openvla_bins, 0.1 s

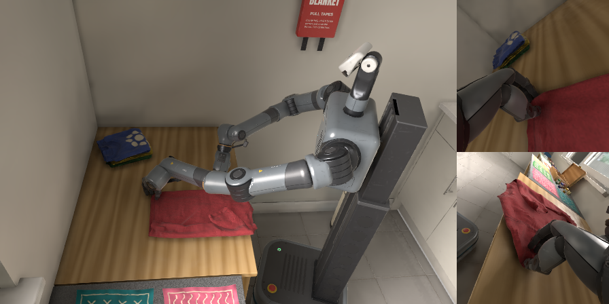R -26 127 1607, -7 76 65, -23 62 -75, 22, tips 16 26 124, 25 65 124, 6 65 124, -14 64 121. L -311 179 1513, -7 76 64, 48 59 -65, 19, tips 16 -29 124, 25 -64 125, 6 -64 124, -14 -65 121. Base. Camera 1156, 8 -76 -65

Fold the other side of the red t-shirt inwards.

128 129 127 128 128 128 39 128 130 128 128 126 128 128 127 128 128 127 128 128 128 128 128 128 128 29 128 127 128 127 130 128 128 129 128 128 129 128 128 128 128
